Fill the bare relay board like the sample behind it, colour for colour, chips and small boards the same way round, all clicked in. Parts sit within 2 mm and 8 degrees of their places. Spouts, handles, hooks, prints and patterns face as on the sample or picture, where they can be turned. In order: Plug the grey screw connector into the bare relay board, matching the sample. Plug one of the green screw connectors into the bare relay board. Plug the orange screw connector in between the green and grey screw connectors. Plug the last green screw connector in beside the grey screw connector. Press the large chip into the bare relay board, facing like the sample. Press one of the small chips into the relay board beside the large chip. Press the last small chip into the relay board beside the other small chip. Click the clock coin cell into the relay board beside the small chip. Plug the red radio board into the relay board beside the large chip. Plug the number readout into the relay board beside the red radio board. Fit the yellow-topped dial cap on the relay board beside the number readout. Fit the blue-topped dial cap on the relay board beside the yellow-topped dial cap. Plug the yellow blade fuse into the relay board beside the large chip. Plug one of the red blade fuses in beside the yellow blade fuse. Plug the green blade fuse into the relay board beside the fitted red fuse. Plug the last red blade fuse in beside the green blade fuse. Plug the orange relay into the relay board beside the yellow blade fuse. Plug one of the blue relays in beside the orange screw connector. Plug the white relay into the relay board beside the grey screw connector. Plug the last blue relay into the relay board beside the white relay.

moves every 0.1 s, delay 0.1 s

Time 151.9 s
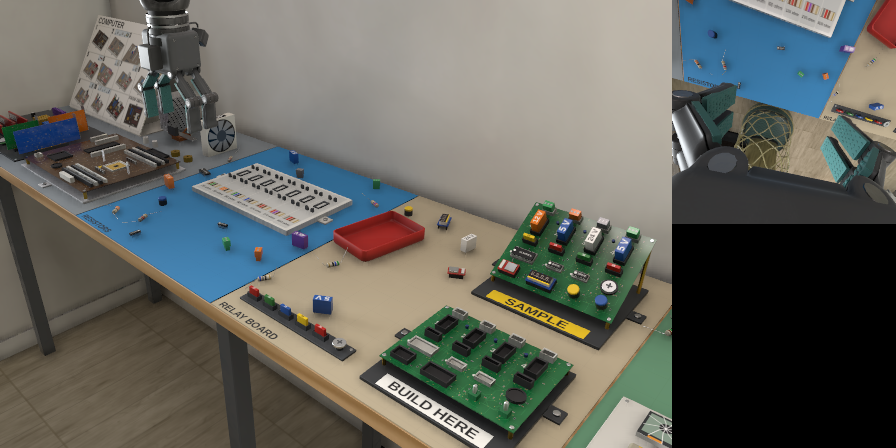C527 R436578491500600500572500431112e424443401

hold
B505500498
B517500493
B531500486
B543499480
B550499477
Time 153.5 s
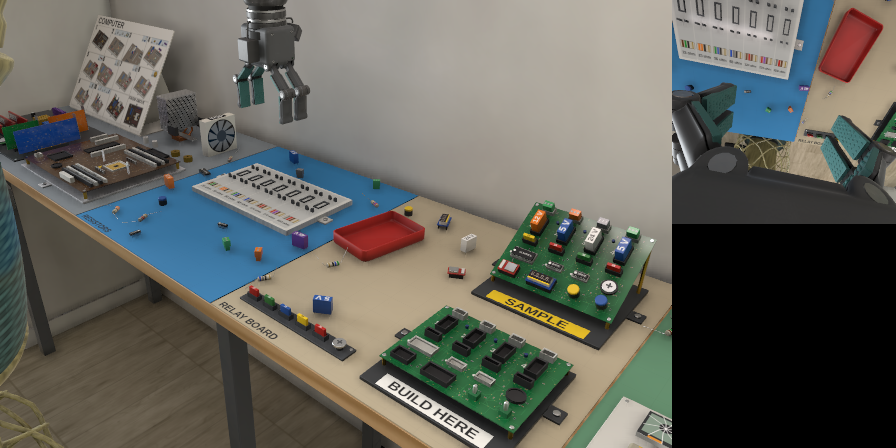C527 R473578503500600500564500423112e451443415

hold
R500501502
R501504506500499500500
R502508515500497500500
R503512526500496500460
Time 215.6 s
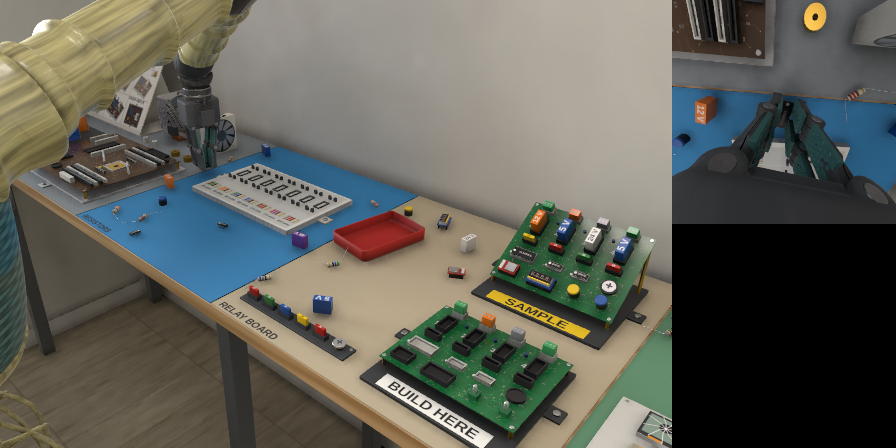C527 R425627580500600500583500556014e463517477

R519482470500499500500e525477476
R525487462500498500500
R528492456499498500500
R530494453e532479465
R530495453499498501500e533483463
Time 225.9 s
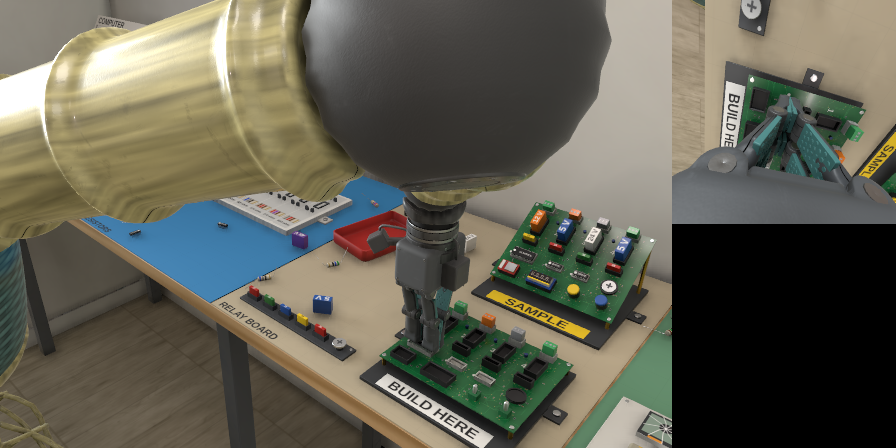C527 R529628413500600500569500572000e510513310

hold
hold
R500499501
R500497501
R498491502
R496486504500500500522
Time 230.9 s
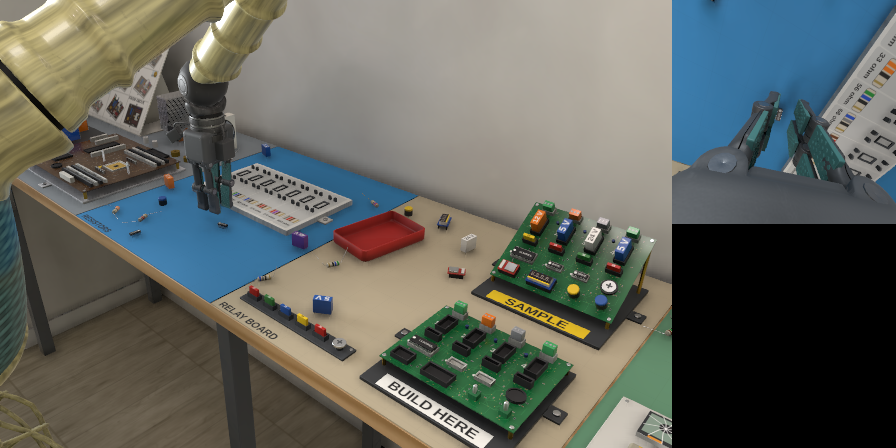C527 R442626516500600500556500583022e494494438

R503502498
R505505495500498500500
R507509493500497500500e507506496
R506513494e506508499
R504515496500499500500e503508502
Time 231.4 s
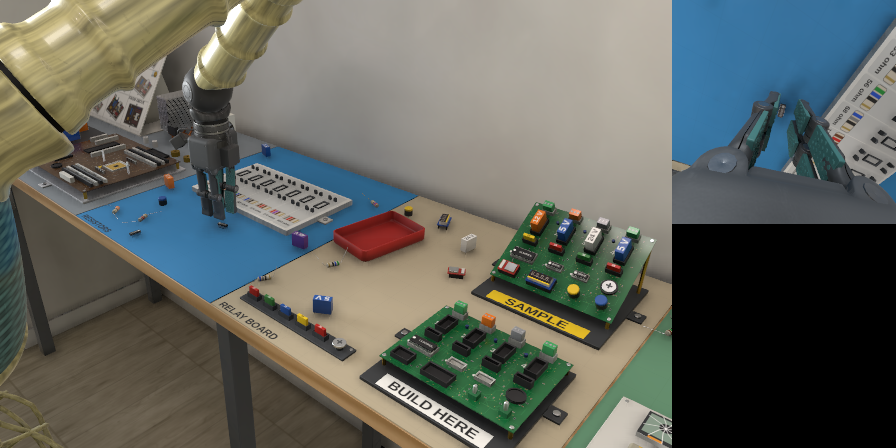C527 R445630514499600500553500585022e497497436

R501514498e501507504
R500511499e500506505
R500506500e500504504
R500503500e500502502
Re499501501
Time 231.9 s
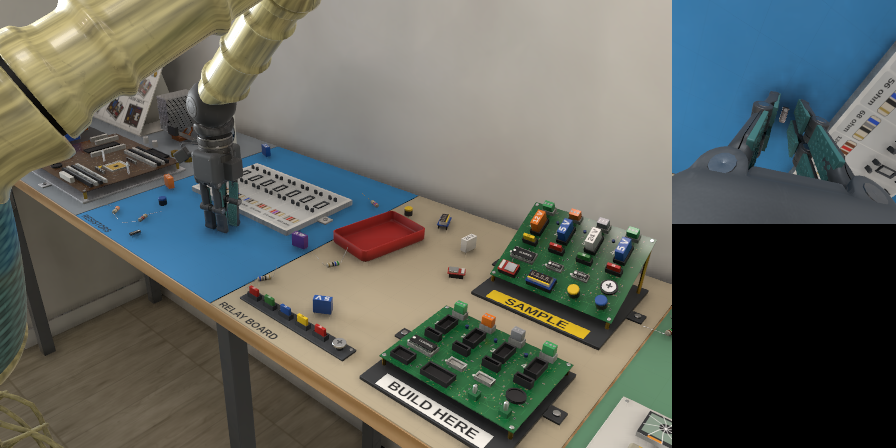C527 R445635513499600500553500585022e497500438

hold
hold
R500500500500500500478
hold
hold
hold
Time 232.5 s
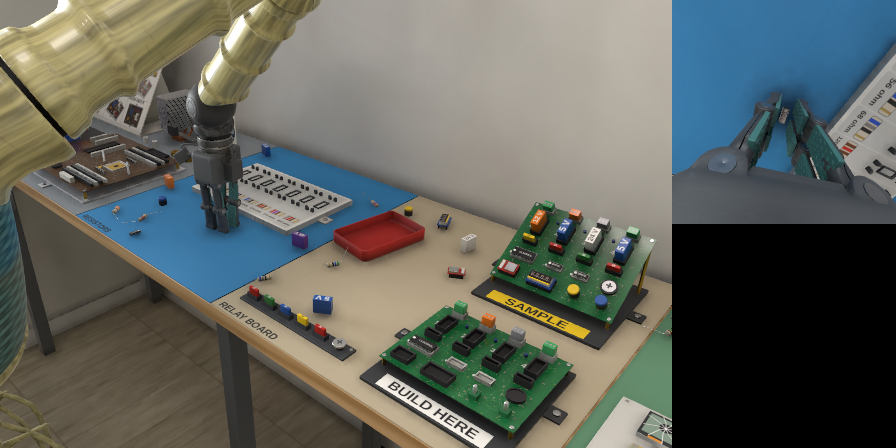C527 R445635513499600500553500585007e497500438

hold
hold
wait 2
R500498500
R500495500
R500488500
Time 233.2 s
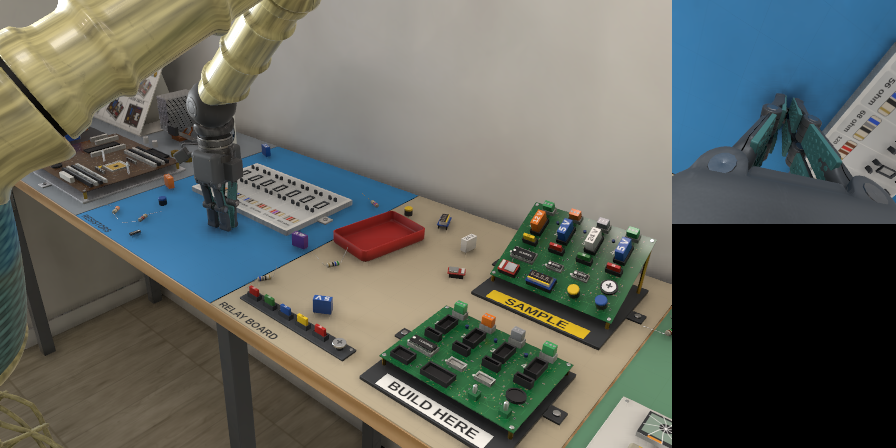C527 R445634513499600500553500585007e497499438

R501480498
R506475492e505486481
R512474485e510486473
R521479476500501500500e514487465
R528485468500502500500e516489459
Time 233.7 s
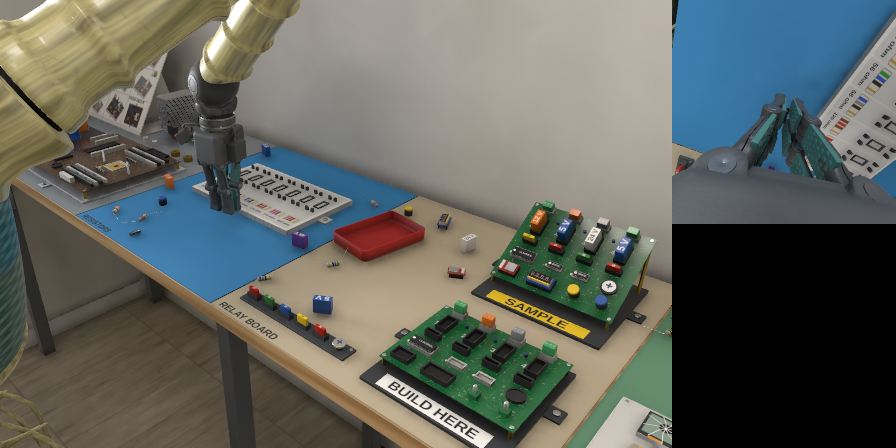C527 R451622507500600500553500585007e500492425

R533490462499503500500e518491453
R536492459499503500500e518494450
R537494458e517495448
R537494458499502499500e516497447
R537495458499503499500
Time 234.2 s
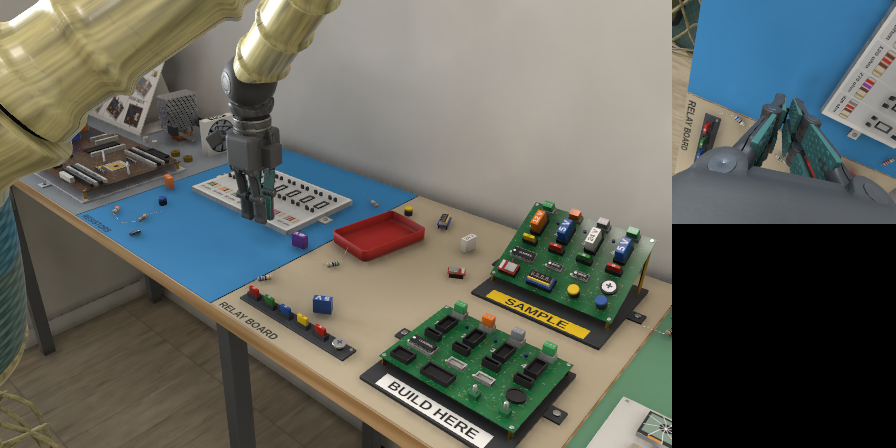C527 R470618485499600501557500582007e510488397

R537496458
R537497458499502500500e510503444
R537497458499503499500e509506442
R538498457500503499500e505507443
R538499457e503508443
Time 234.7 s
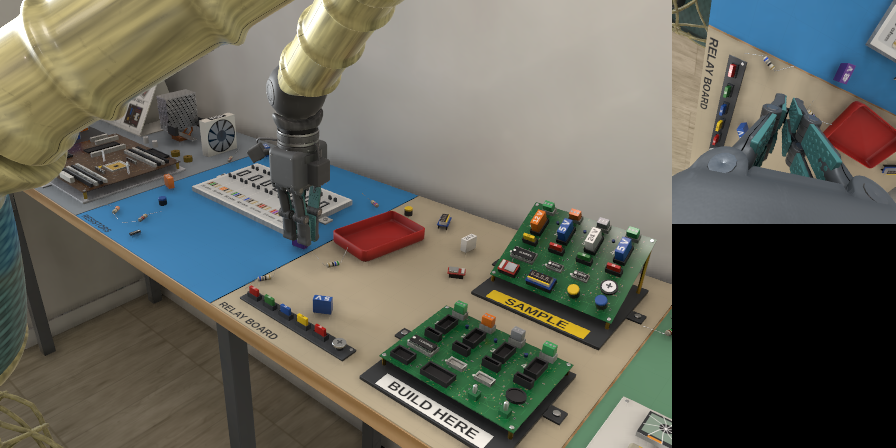C527 R490616461499600501561500579007e515490365

R537498458499502499500e501510444
R537499458499503499500e498512445
R538499458499503499500e496513445
R538499457499503500500e494515446
R538499457e492517448
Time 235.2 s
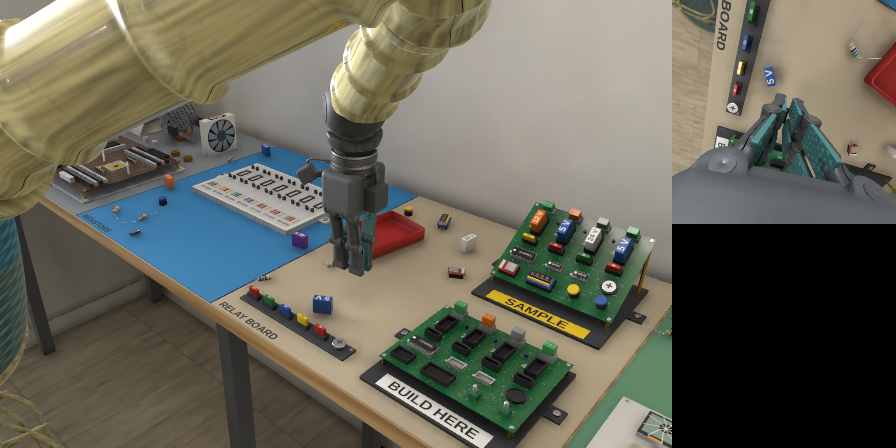C527 R512616435499600501565500576007e514498333

R538500458499502499500e491520450
R537502458499503499500e490522453
R537504457499503499500e489524457
R536506459499502499500e489525461
R534508462499502499500e490524466
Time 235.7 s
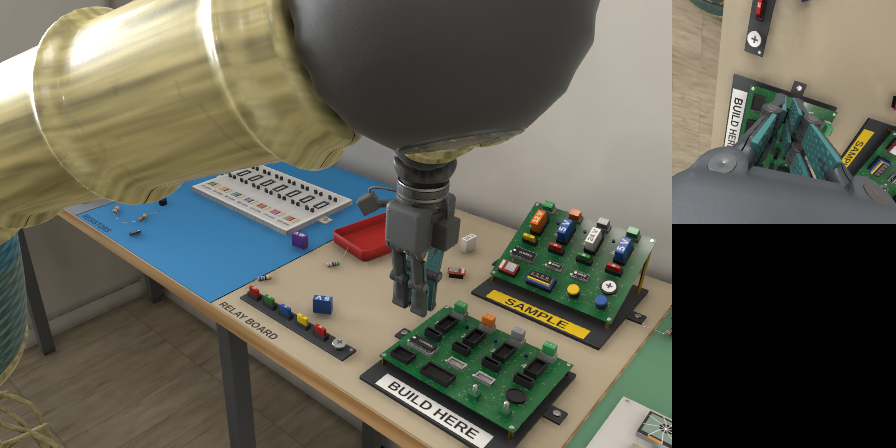C527 R529617414499600501567500574007e508512306

R527511470499502499500e493520476
R520513479e496514486
R511513489499501499500e500508497
R505512495e502504502
R501508498e502502503
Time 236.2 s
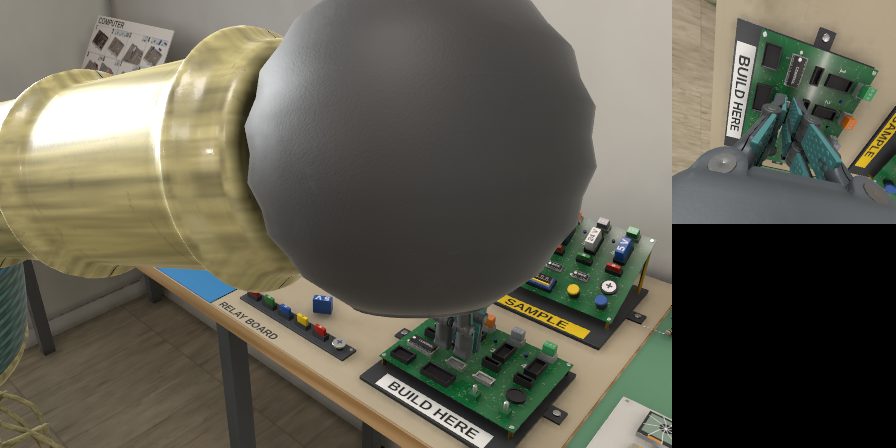C527 R538625404499600500569500572007e506519299

R500503500e501501501
Re501502501
hold
hold
R499500500
hold
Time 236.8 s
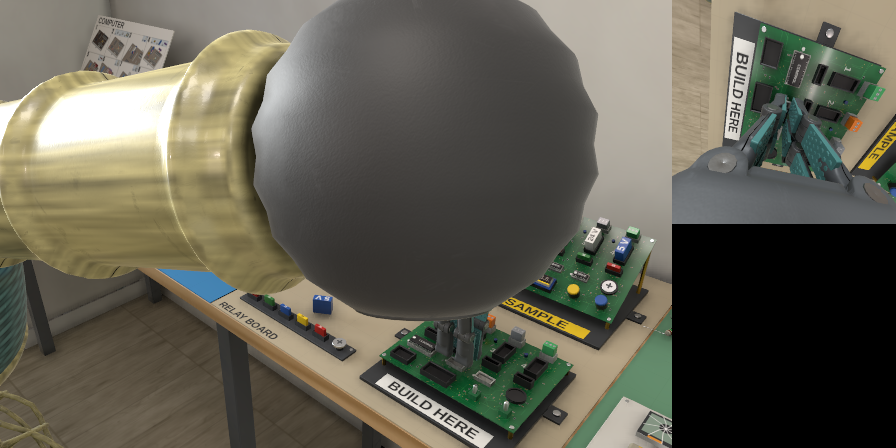C527 R539625404500600500569500572007e506520299

hold
hold
R500502501
R500505501
R499506500
R499505500
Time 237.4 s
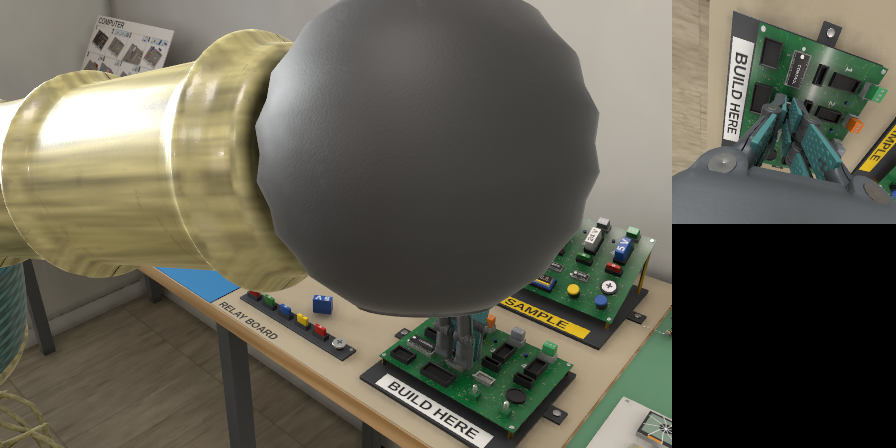C527 R539627404500600500569500572007e507520299

R499504501
R500503501
R501502500
R501501500
R499501501
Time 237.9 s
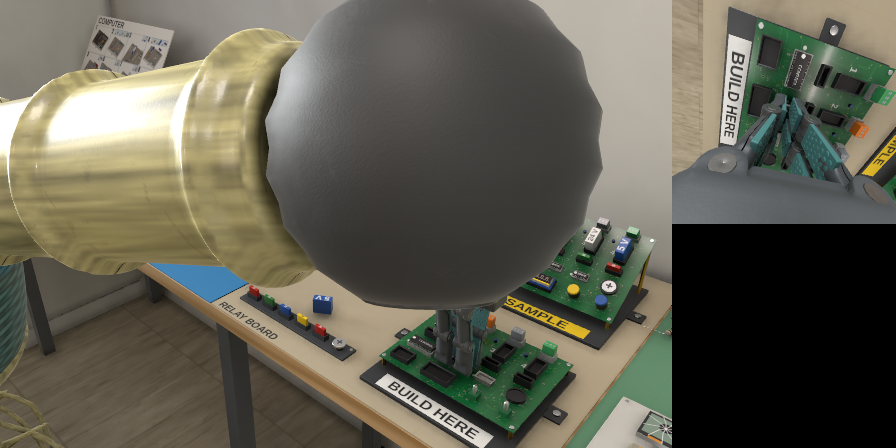C527 R539629404500600500569500572007e507520300

R498501502
R498502500
R498502498
R499504499500498500500
R499505500499497500500
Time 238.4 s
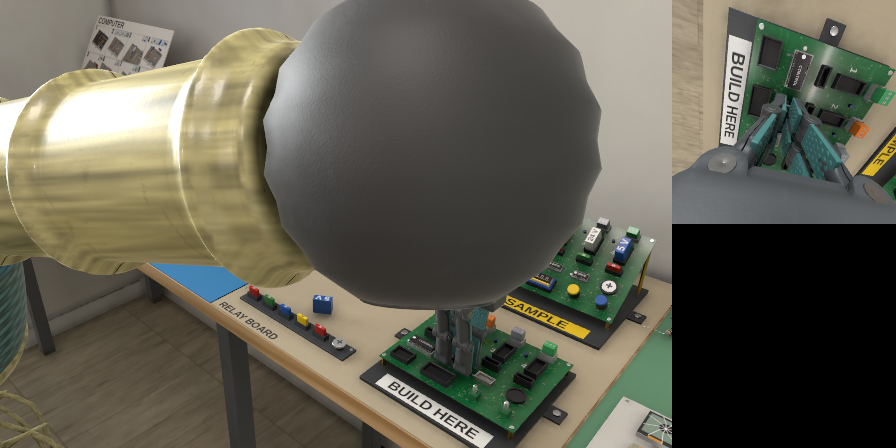C527 R538629404500600501569499573007e507520300

hold
hold
R500500500
R500500500500500500500
hold
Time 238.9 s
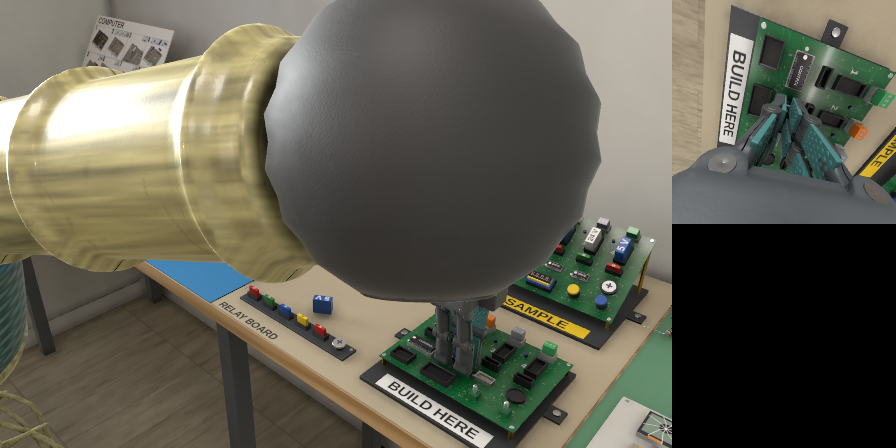C527 R539629404500600500567500574007e507519300

hold
R500500501500500500510
R500500501500500500505
hold
hold
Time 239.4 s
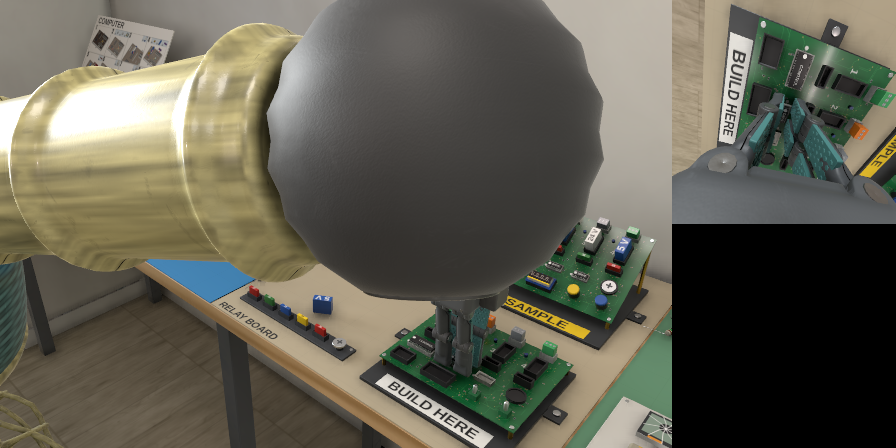C527 R539629404500600500567500574012e507519301

R499499500500501500500
R499495500500502500500
R499492500500502500500
R499494500
hold
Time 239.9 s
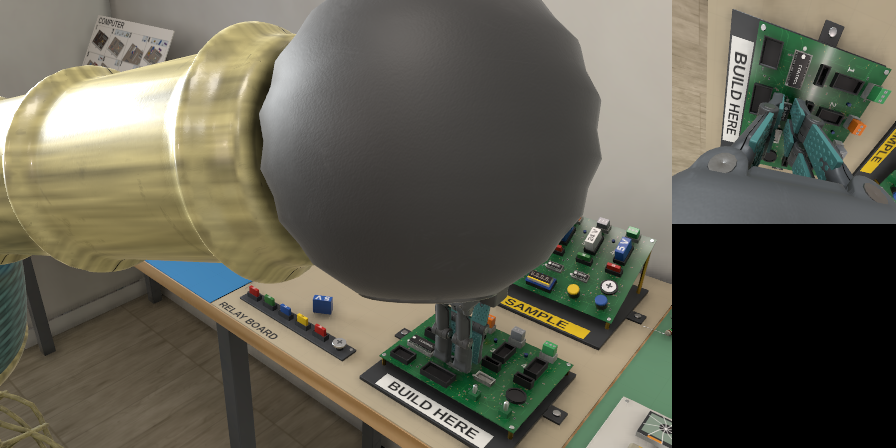C527 R538627404500600500569500572012e506519300

R500499501
R500499501500500500488
hold
hold
hold
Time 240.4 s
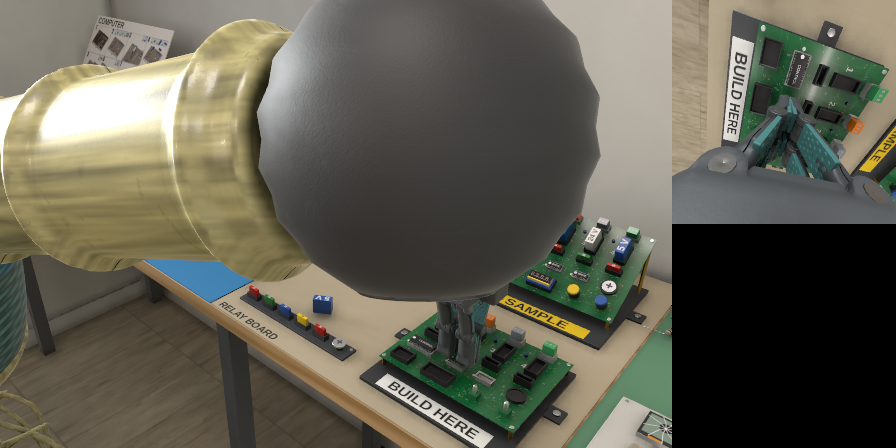C527 R539627404500600500569500572000e506519300

R499502500
R499506500
R499509500
R500511500
R500514500
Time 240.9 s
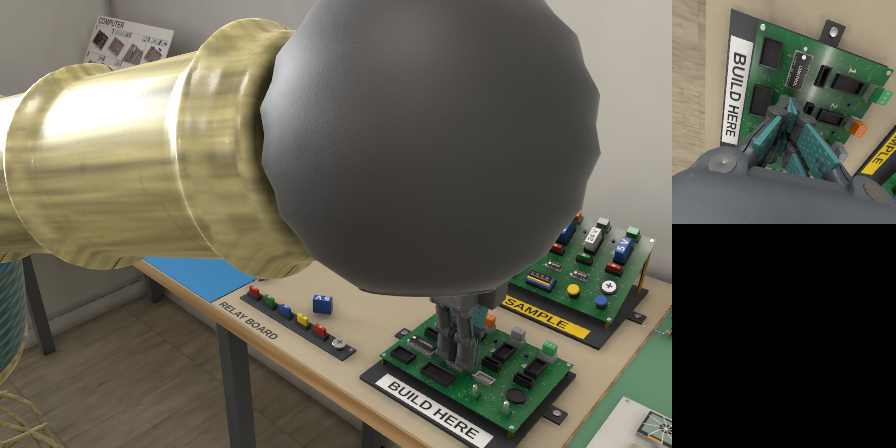C527 R538628404500600500569500572000e507518301

R500516500
R500514500
R500506500e500505497
R500501500
R500500500
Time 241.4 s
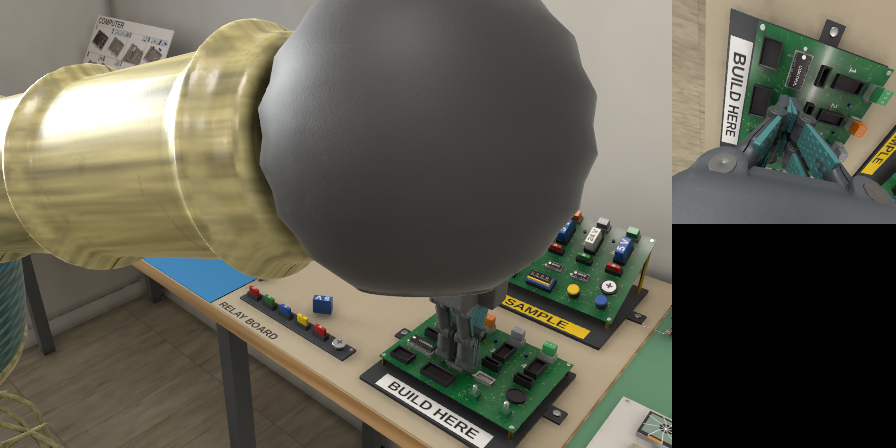C527 R539628404500600500569500572000e507519300

hold
hold
R499499500
R499497500
R498492501
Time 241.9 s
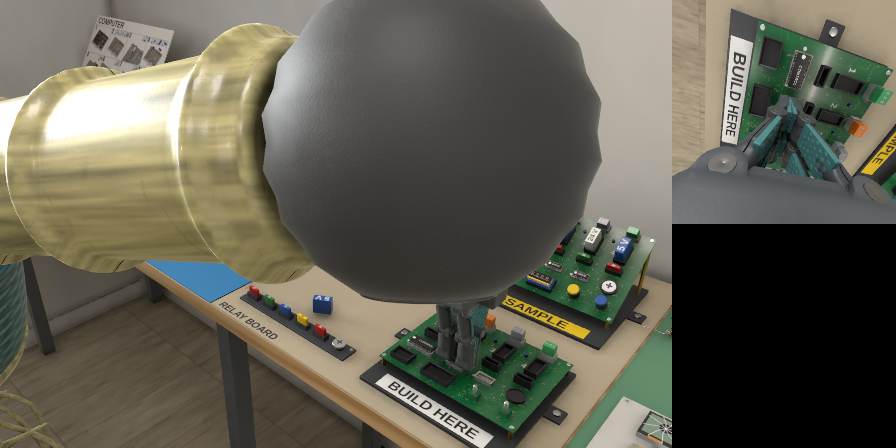C527 R538627404500600500569500572000e507519300

R496487503500499500522
R489483508500497500500
R482481512500494500500e499492503
R472483518500491500500e501488509
R464487523500489500500e504483517
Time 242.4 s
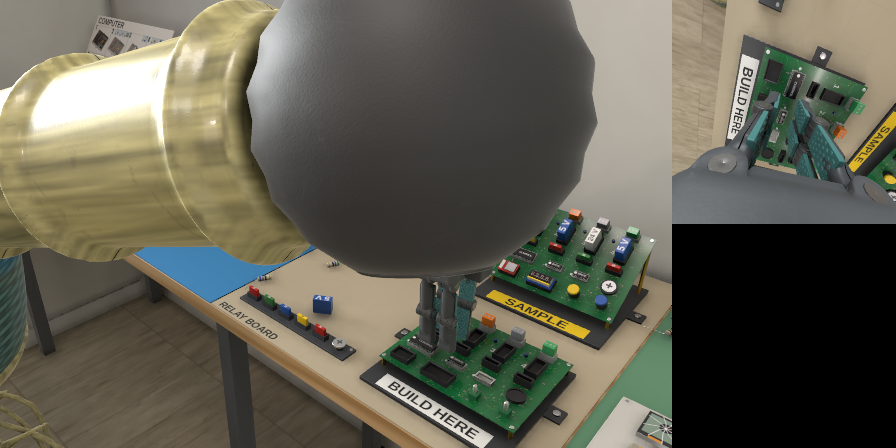C527 R531619409500600500562500578022e506515301

R458491528500488500500e507480525
R454494531500487501500e509479531
R452497531500486501500e509478536
R452498531500485500500e509479539
R452499532500485500500e510481543
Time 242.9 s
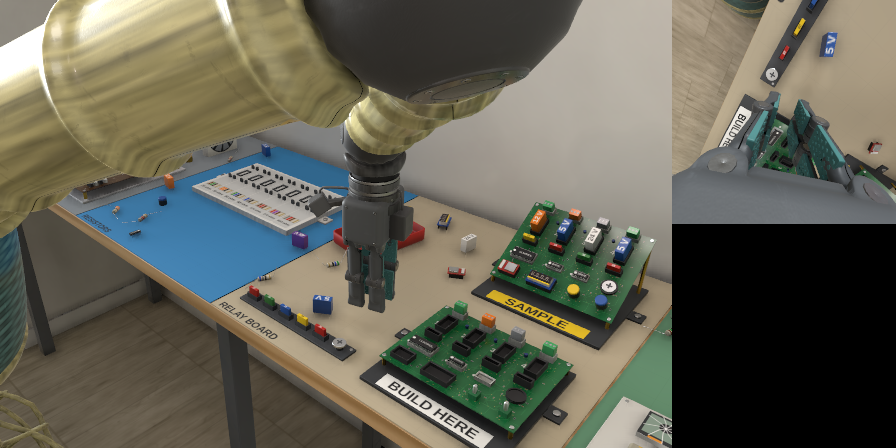C527 R506616425501600500541500591022e510502319

R452500532501486501500e509482546
R452500532501486501500e508482549
R452500531501485501500e506484553
R452500531500485501500e504485555
R452500532500486501500e502487558
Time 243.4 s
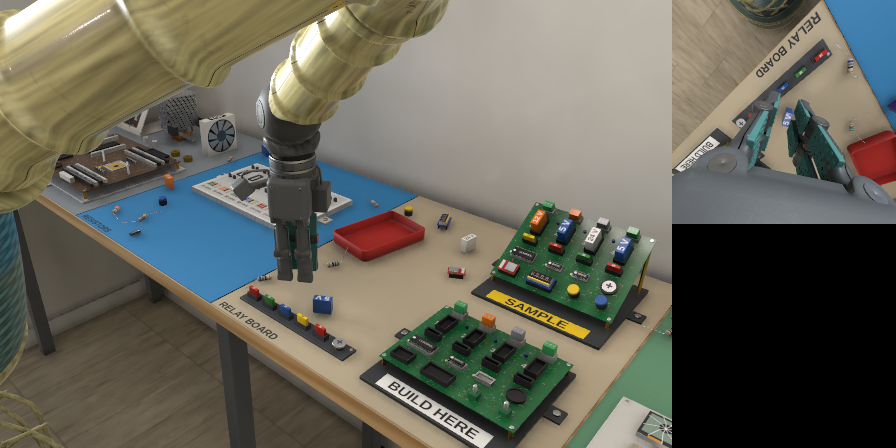C527 R481616442501600499514501599022e514492349

R451501532501486501500e500489559
R452501532501486501500e498491560
R452501531501486501500e495493561
R452501531501485501500e491494562
R452502531500485501500e488496562
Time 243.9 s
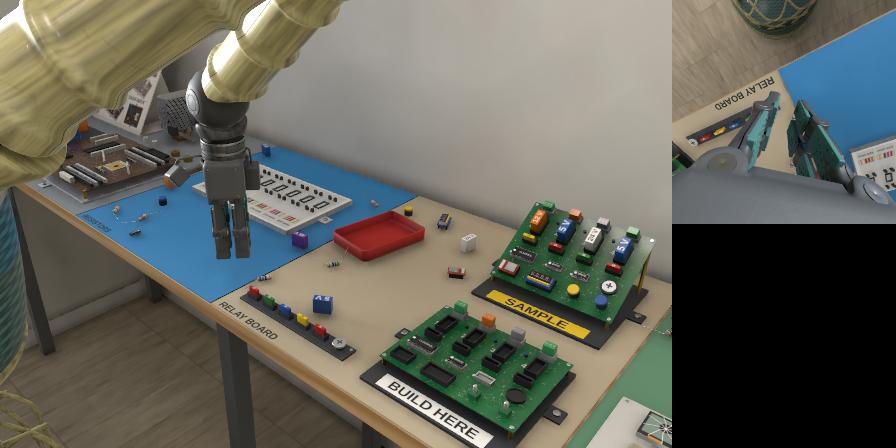C527 R452616461501600499484501599022e512486383

R451503532500486501500e486499562
R452503532501486501500e484501560
R452504532501486501500e481503559
R452504531501486501500e479505557
R452505531501485501500e477507555
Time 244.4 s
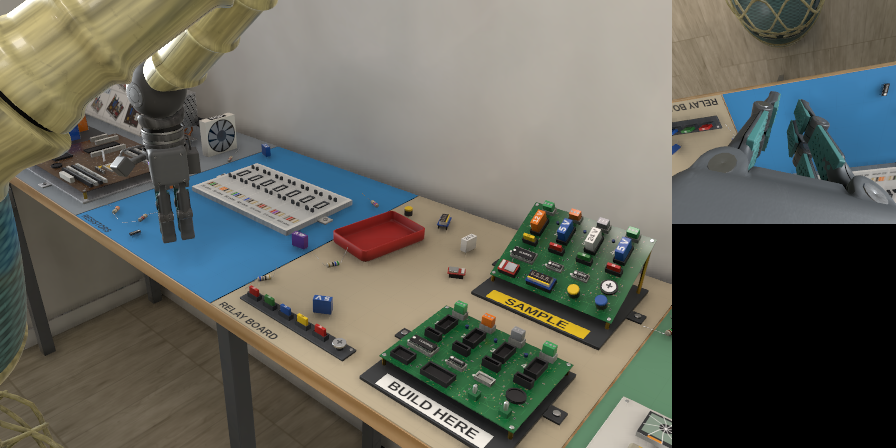C527 R429618476501600499461501592022e501486417

R453505532501485501500e475509553
R452506532500486501500e473511552
R454506530500487501500e473512548
R457507528501487501500e474513543
R465509524501489501500e477513535
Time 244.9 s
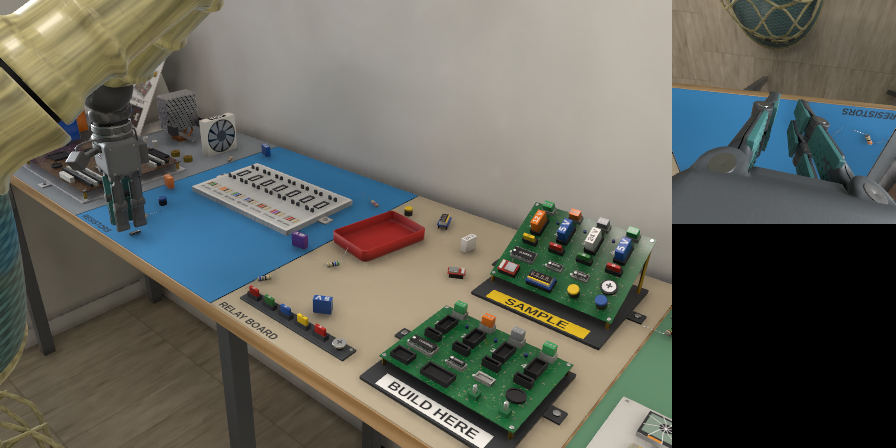C527 R404622492500600499438501579022e486492445

R473510519501492500500e482512528
R483508512501495500500
R491506507501497501500
R496505503
R499503501
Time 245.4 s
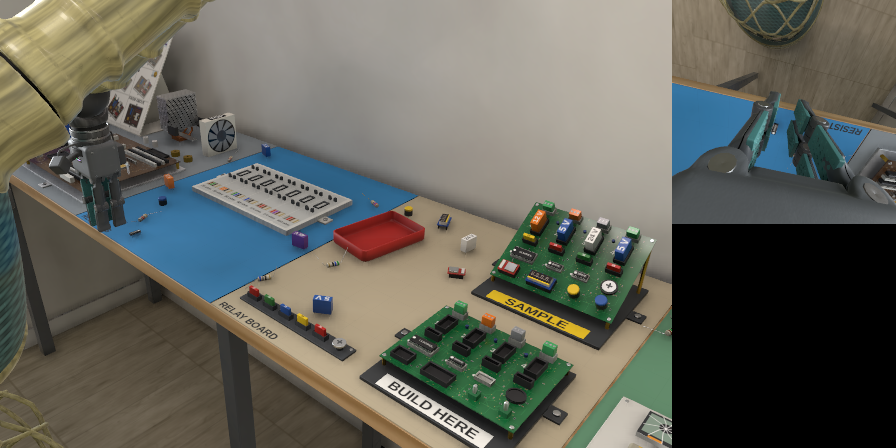C527 R395626498500600500431500572022e480496455

hold
hold
hold
hold
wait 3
R502500501
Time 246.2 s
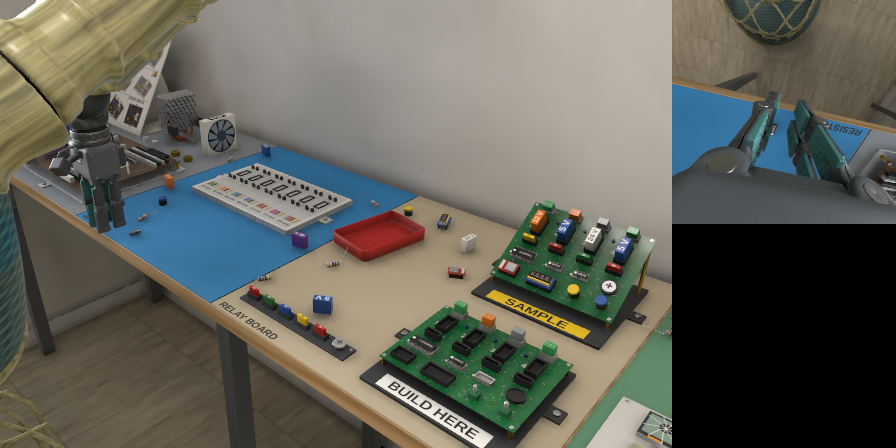C527 R395626498500600500431500572022e480496455

R504501503
R509502508
R514503512
R517505513e509507496
R517508513e509510498
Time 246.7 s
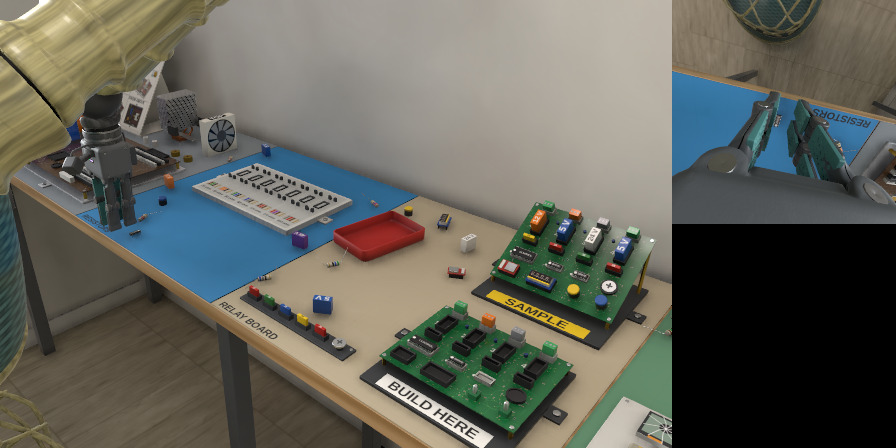C527 R402628504499600500431500573022e483498453

R512511510e505509501
R506512506e501509504
R502512502e499508505
R500511500e498506505
R500508500e498504504
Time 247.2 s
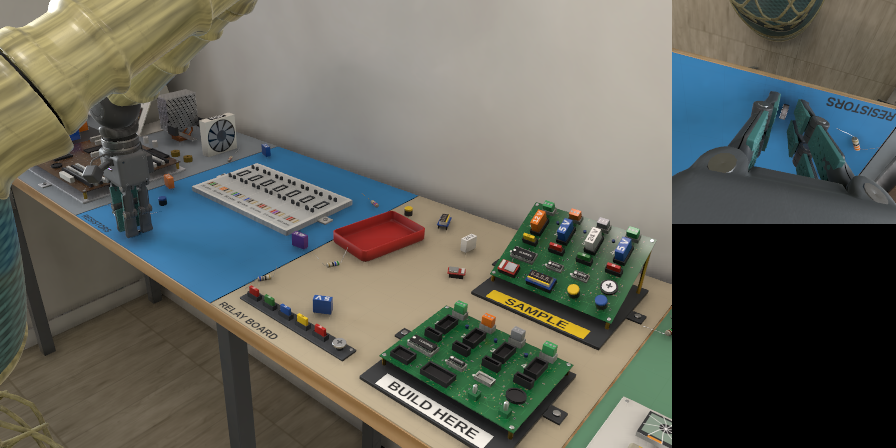C527 R405634506500600500431500573022e485503455

R499504500e498502503
Re500501501
hold
hold
R500500500500500500478
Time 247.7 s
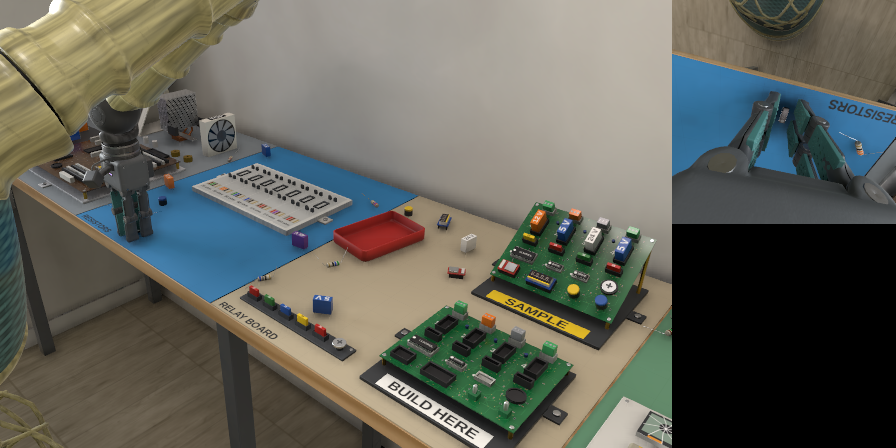C527 R405635506500600500431500572022e485504455

hold
hold
hold
hold
hold
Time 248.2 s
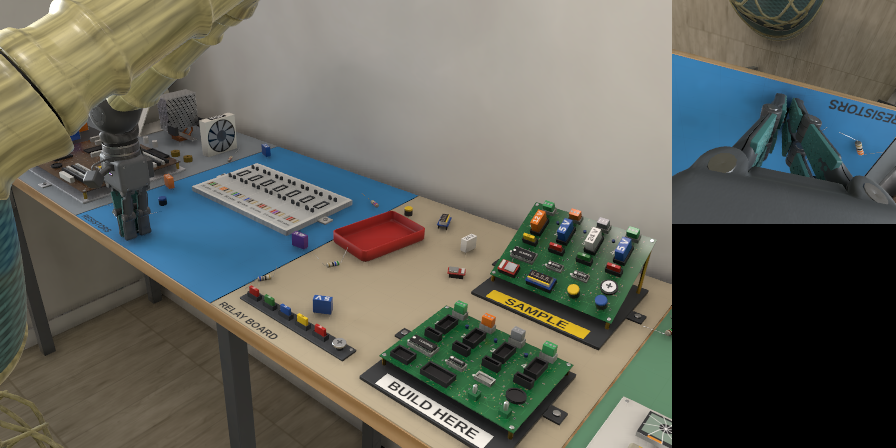C527 R405635506500600500431500572007e485504455

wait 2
R500498500
R500495500
R500488499
R501481498500501500500
R506476496500505500500e506484484
R512475492499511500500e509484479
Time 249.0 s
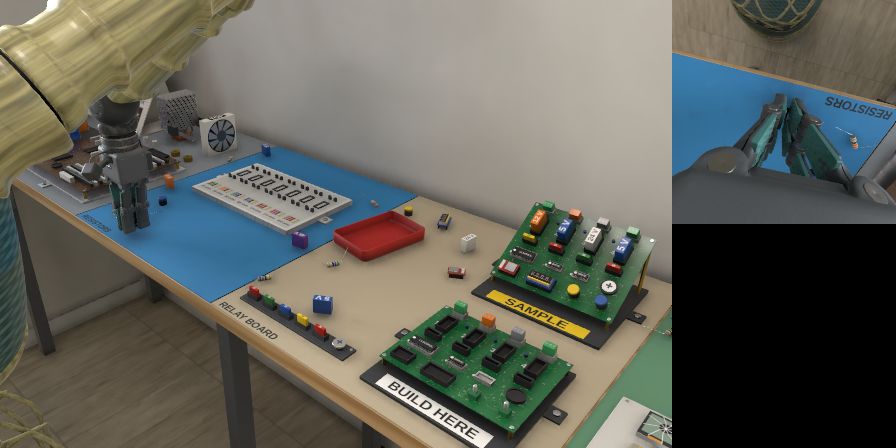C527 R405629505500600500432500574007e486498451

R520480486499518500500e512483474
R526486480500524500500e513481470
R531492477500529500500e514482468
R534495474499532500500e514483466
R534495474499533500500e513484465
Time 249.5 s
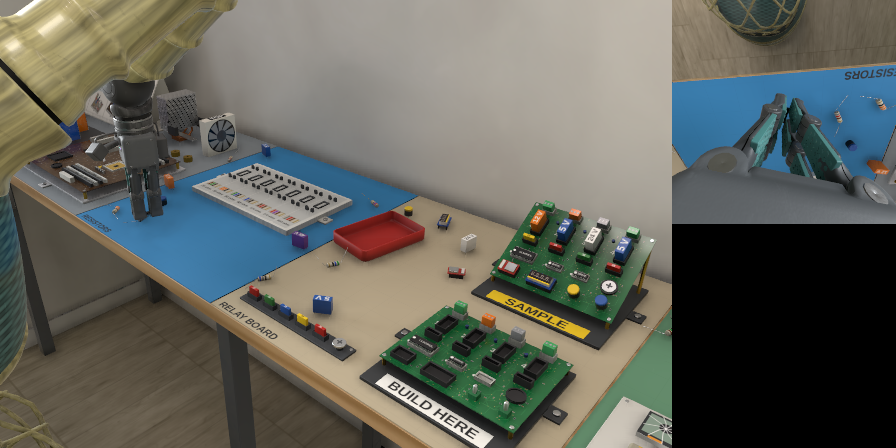C527 R418620495499600500469499595007e493488434

R534495474499532499500e512484465
R535496474499532499500e510484464
R535497474500533500500e509485463
R535496474500533500500e509486462
R535496474499532500500e508487462
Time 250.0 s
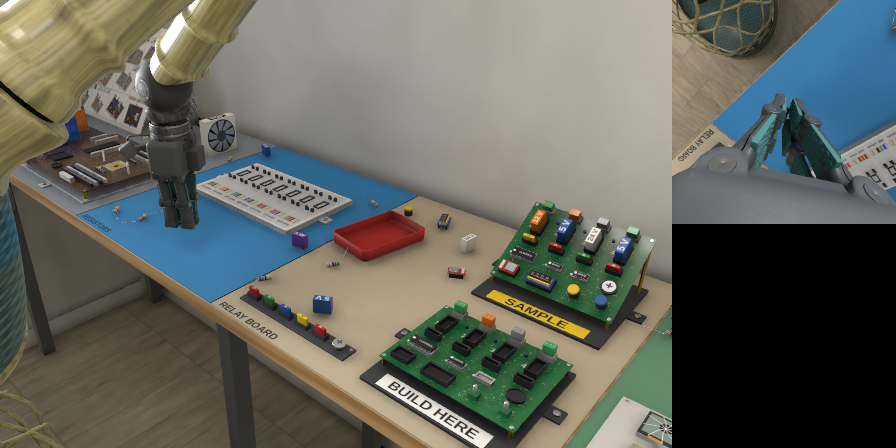C527 R437618481499600501531500595007e499480413

R535497474499532499500e506489463
R534497474499533499500e505489462
R534497474499533500500e504490462
R535497474499532500500e503491462
R535498474499532499500e502492463
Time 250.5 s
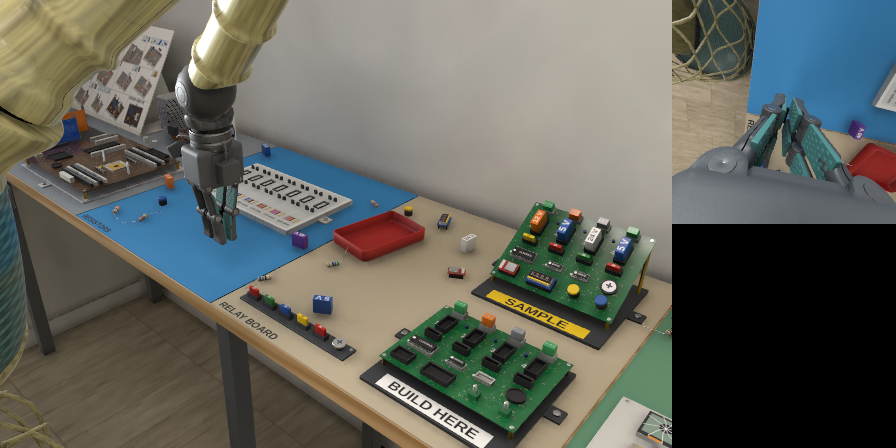C527 R458616465499600500585501553007e503475390

R535499474499533499500e501492464
R535499474500533499500e500493464
R535498474500532499500e498493465
R535498474499532499500e497494466
R535499474499532499500e497495468
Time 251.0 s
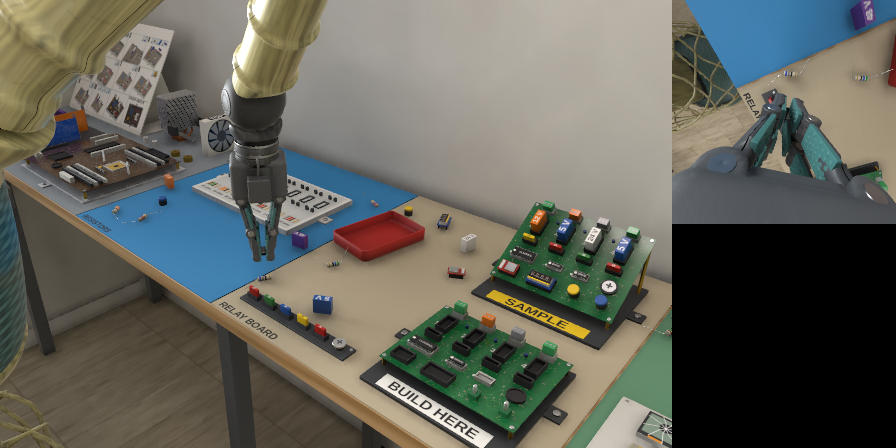C527 R477616450499600501600501494007e503472369

R535499474499533500500e496495469
R535498474499533500500e494495470
R535498474499532499500e493496472
R535499474499532499500e493496474
R536499474499533499500e493496477
